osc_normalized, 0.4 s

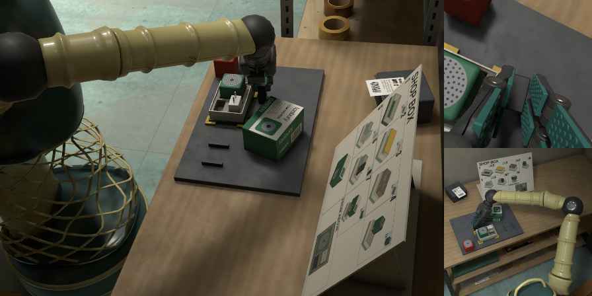R 754 -155 85, 1 48 -88, 100 -3 0, 19. Camera 814 -1223 928, -12 70 -71, 99 7 -10

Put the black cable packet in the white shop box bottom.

[-0.001, -0.003, 0.260, 0.000, 0.000, 0.000, 0.76]
